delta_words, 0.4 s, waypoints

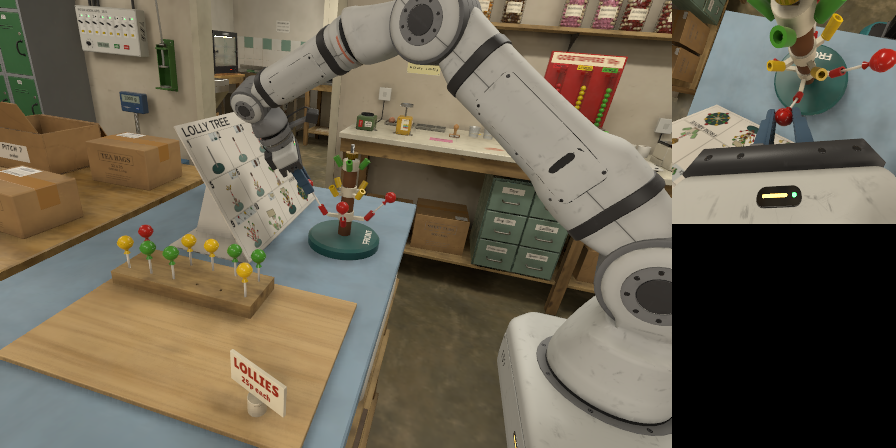R -43 287 828, 48 83 29, 18 23 -96, 23. Base. Camera 421, 3 42 91, 100 -8 0

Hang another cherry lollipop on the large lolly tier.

R right 2 down 3 near 1 close 23 B500500500
